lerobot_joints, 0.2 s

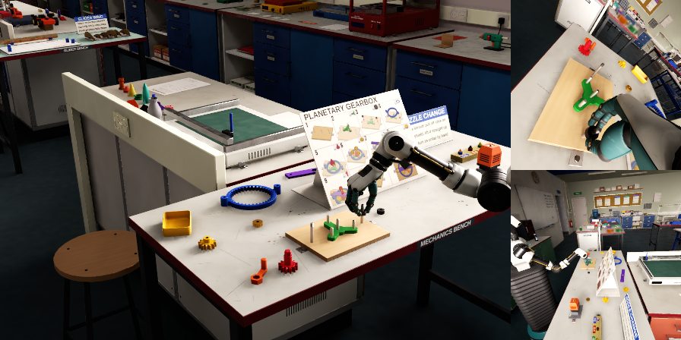R joints 40 11 78 31 -87 -33, 610 -253 57, 0 0 -100, 82 57 0, 16, tips 14 29 124, 24 61 125, 6 60 125, -10 43 55, -22 42 50. Torso joints 418. Base. Camera 455 1433 885, 25 -89 -38, -96 -26 -3
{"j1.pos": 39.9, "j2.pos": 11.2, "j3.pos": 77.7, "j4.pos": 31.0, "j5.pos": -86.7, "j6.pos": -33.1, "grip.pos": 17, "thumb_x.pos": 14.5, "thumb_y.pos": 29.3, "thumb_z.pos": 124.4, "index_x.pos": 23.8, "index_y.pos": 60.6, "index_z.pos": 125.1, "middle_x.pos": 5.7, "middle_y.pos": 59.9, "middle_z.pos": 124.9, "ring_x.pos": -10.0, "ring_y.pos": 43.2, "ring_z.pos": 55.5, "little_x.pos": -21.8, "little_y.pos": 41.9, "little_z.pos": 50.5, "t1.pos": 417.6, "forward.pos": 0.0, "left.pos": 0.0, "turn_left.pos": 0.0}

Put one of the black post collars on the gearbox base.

{"j1.pos": 39.6, "j2.pos": 11.0, "j3.pos": 77.1, "j4.pos": 30.9, "j5.pos": -85.8, "j6.pos": -33.4, "grip.pos": 2, "thumb_x.pos": 15.9, "thumb_y.pos": 41.3, "thumb_z.pos": 120.7, "index_x.pos": 22.7, "index_y.pos": 54.8, "index_z.pos": 123.3, "middle_x.pos": 6.4, "middle_y.pos": 55.5, "middle_z.pos": 122.9, "ring_x.pos": -10.1, "ring_y.pos": 43.5, "ring_z.pos": 55.3, "little_x.pos": -21.4, "little_y.pos": 41.9, "little_z.pos": 50.4, "t1.pos": 417.6, "forward.pos": 0.1, "left.pos": -0.2, "turn_left.pos": 0.0}
